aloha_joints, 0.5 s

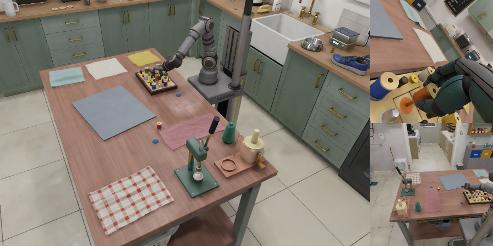R joints 39 6 56 123 -64 65 114, 439 -45 88, 6 -22 -97, 45 -86 23, 21, tips 13 22 104, 20 54 105, 5 57 105. Torso joints 523. Base. Camera 1108 1440 1084, -39 -65 -65, -87 49 4
[0.681, 0.100, 0.971, 2.146, -1.114, 1.129, 1.983, 0.26, 0.013, 0.022, 0.104, 0.020, 0.054, 0.105, 0.005, 0.057, 0.105, 0.523, 0.000, 0.000, 0.000]

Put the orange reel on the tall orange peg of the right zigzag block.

[0.683, 0.112, 0.961, 2.164, -1.131, 1.101, 2.014, 0.08, 0.013, 0.032, 0.102, 0.019, 0.051, 0.104, 0.005, 0.052, 0.103, 0.523, 0.000, 0.000, 0.000]
